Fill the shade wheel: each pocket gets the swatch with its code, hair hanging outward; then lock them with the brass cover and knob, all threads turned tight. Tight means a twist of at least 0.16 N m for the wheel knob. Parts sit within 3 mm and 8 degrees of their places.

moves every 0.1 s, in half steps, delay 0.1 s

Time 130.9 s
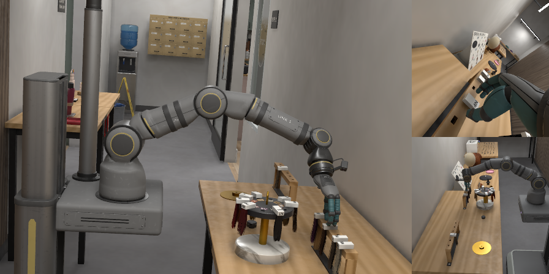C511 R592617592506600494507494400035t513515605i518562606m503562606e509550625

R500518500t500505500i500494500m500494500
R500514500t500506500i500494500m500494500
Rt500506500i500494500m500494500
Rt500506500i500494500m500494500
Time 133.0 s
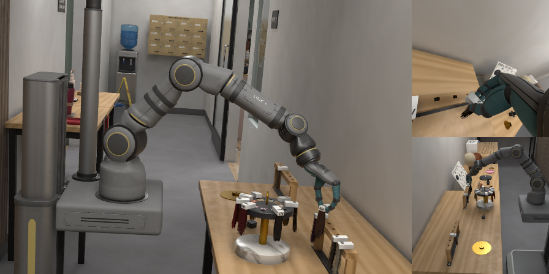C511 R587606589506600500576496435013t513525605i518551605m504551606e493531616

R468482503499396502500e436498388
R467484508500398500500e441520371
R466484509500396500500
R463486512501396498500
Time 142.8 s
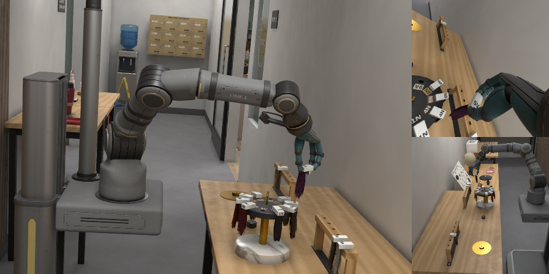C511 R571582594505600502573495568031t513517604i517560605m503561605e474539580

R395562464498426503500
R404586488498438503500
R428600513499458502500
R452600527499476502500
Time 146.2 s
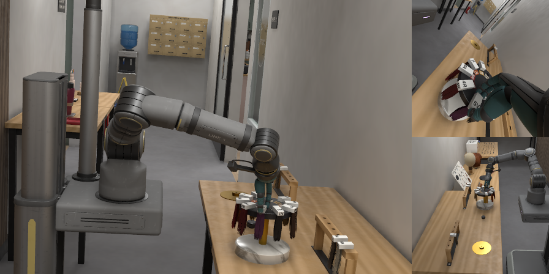C511 R547611591503600502528498596032t512515605i517560605m503561605e465549569

Rt500499500i500503500m500503500
R500500500t500498500i500503500m500503500
Rt500493500i500508500m500508500
hold
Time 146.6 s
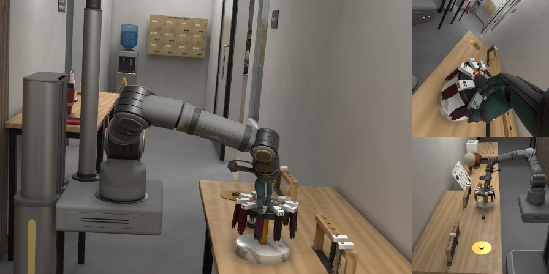C511 R547611591503600502528498596037t512514605i517563606m503564605e466550569

Rt500496500
hold
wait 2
R500494500
R500482500
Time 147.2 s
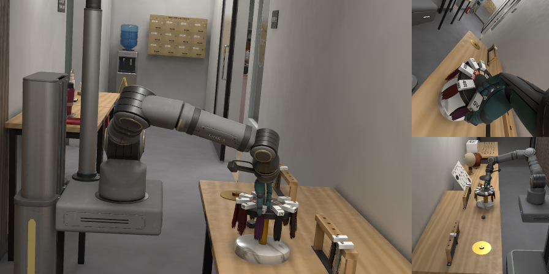C511 R547611591503600502528498596050t512508605i517570606m503570605e465550569

R511470496500504500500
R530460490500508500500e515500504
R558462479503524500500
R586472465503544500500
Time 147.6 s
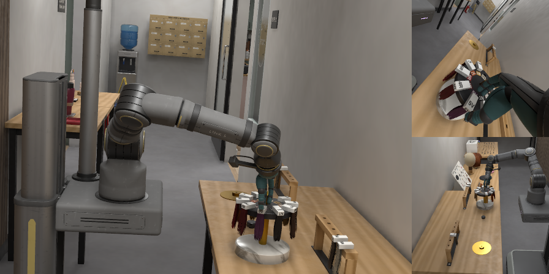C511 R548608591503600501529498596050t512508605i517570606m503570605e466549570

R605486449504564501500
R616498442504576498500
R617508437504584498500
R615518433504586495500
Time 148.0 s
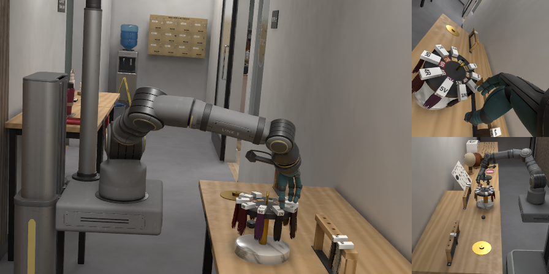C511 R564604583503600503557496582050t512508605i517570606m503570605e474550572

R609526431504588495500
R605532429502588494500
R594538431501584496500
R579542437499574494500
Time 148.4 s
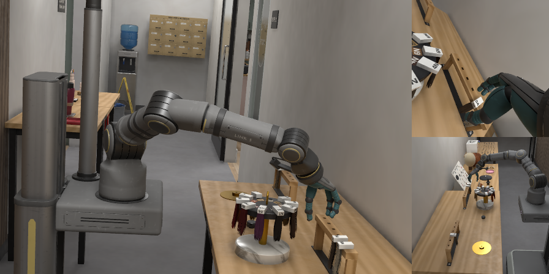C511 R583608571506600503590493544050t512508605i517570606m503570605e483552575

R560542450499556494500
R538540466500534497500
R520532480
R508520489498506499500
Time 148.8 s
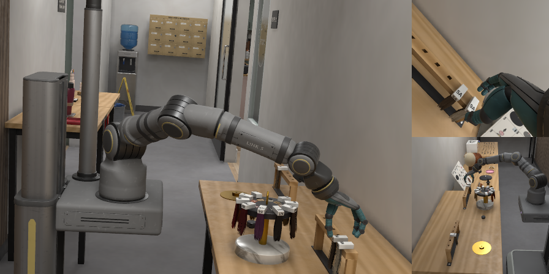C511 R594615562508600501599492510050t512508605i517570606m503570605e491555579

hold
hold
R500500500
hold
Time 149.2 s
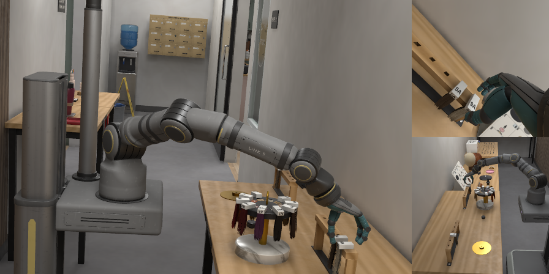C511 R595617561509600501599491507050t512508605i517570606m503570605e492557579

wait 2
R500508500t500505500i500495500m500495500
R500516500
R500516500t500506500m500495500
R500510500t500504500i500495500m500495500
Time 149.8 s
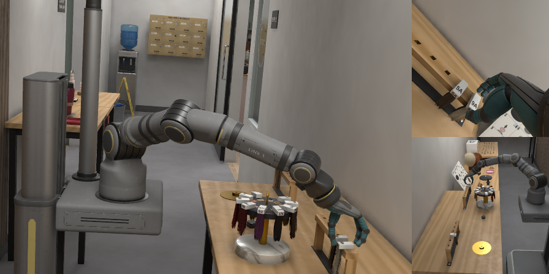C511 R595619561509600500599491507042t512512605i517566606m503566605e492557579

Rt500504500i500495500m500495500
Rt500504500i500494500m500495500
Rt500504500i500494500m500495500
Rt500502500i500498500m500499500
R499498502t501507499i500495499m500498499
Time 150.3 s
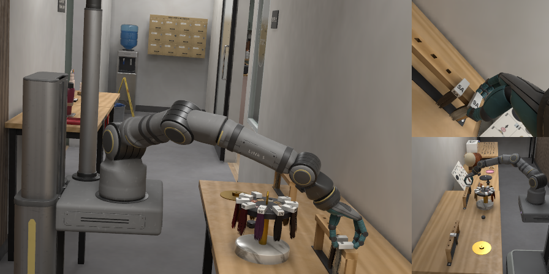C511 R595620561509600500599491507033t512515605i517561606m503561606e493558579

R499496502t501512497i500492498m500496498
R500486500t501514497i500491498
R498472499t501515497i500489498m500494499
R496446492
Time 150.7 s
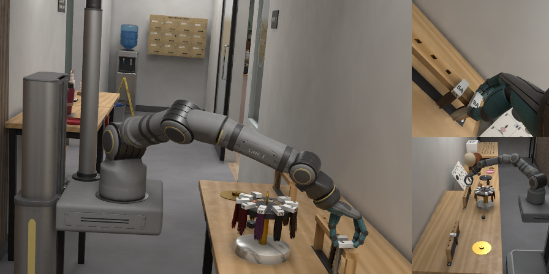C511 R595619561509600500599491507031t513517604i518561606m503561605e493558579

R491422486500502500500
R486390489500510500500
R482364504502520501500
R486362542500540503500e473406557
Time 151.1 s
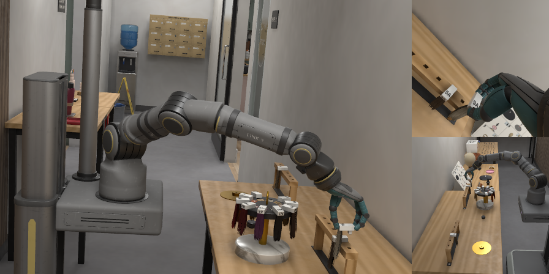C511 R594605559509600500599491504031t513517605i518560606m503561606e491553580

R490378580500558503500e477394590
R494408615500574503500
R494436632500582503500
R491460643500588503500
